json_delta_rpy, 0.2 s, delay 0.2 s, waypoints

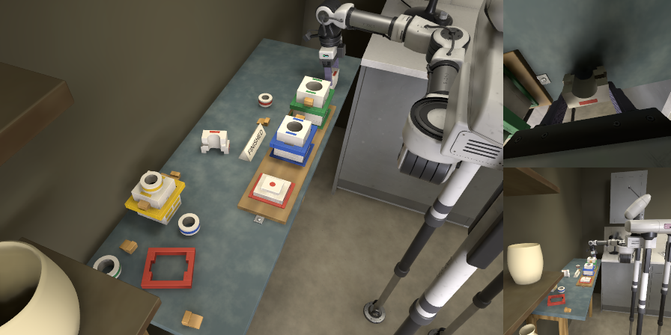R 552 -461 57, -20 0 -98, -1 -100 0, 70. Base. Camera 356 678 830, 27 -61 -74, -92 -40 0

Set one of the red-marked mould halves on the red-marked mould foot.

{"arm": {"position": {"x": -0.4, "y": 0.9, "z": 42.0}, "rotation": {"roll": 0.3, "pitch": 0.1, "yaw": 0.2}, "grip": 0.54}, "base": {"forward": 0.7, "left": -0.1, "turn_left": 0.0}}
